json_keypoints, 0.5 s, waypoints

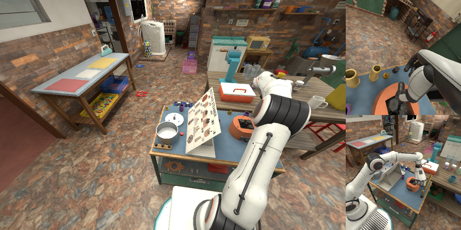R 592 -371 156, 6 -2 -100, -74 -67 -3, 26, tips 24 34 155, 24 100 156, 9 62 105, -14 58 92, -31 56 82. Base. Camera 23 165 730, 70 9 -71, 13 -99 0
{"arm": {"points": [584.7, -368.8, 275.6, 608.8, -355.5, 156.6, 574.9, -386.3, 155.1], "thumb": [23.9, 33.8, 154.7], "index": [23.6, 99.7, 156.4], "middle": [9.1, 62.2, 105.0], "ring": [-14.1, 58.1, 91.6], "little": [-30.9, 56.2, 82.3]}, "base": [0.0, 0.0, 0.000]}

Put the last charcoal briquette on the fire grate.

{"arm": {"points": [545.2, -430.6, 235.2, 556.9, -409.7, 115.4, 535.0, -449.9, 115.0], "thumb": [23.8, 33.5, 154.6], "index": [23.5, 100.3, 156.5], "middle": [8.7, 62.3, 104.7], "ring": [-14.1, 57.1, 93.6], "little": [-29.8, 55.0, 85.0]}, "base": [0.0, 0.2, 0.000]}
